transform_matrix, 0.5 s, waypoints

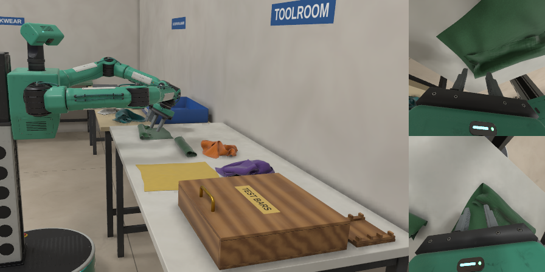R 615 12 909, -42 3 -91, -62 72 31, 34. L 623 232 908, -41 3 -91, -58 -77 24, 44. Base. Camera 200 -1978 1378, 32 92 -24, 95 -32 4
right matrix: -0.664 -0.621 -0.417 0.615 -0.692 0.721 0.028 0.012 0.284 0.308 -0.908 0.909; gripper: 0.034
left matrix: 0.698 -0.584 -0.415 0.623 -0.632 -0.774 0.026 0.232 -0.336 0.244 -0.910 0.908; gripper: 0.044
base: 0.000 0.000 0.000

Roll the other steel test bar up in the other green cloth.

right matrix: -0.606 -0.762 -0.229 0.607 -0.783 0.622 0.004 -0.011 0.139 0.181 -0.973 0.932; gripper: 0.040
left matrix: 0.867 -0.423 -0.263 0.617 -0.443 -0.896 -0.018 0.218 -0.228 0.132 -0.965 0.929; gripper: 0.063
